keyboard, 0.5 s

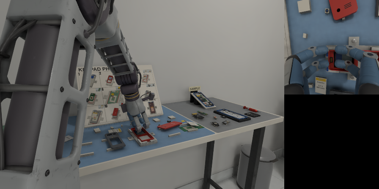R -10 303 676, 19 95 27, 41 17 -89, 13, tips 18 -15 130, 18 15 131, -18 14 131, -18 -14 131. Base. Camera 323, 0 23 97, 100 0 0

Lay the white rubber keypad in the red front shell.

> d18 r23 w7 q2 z27 thumb 0 -15 1 index 0 15 0 middle 0 15 0 ring 0 -15 0
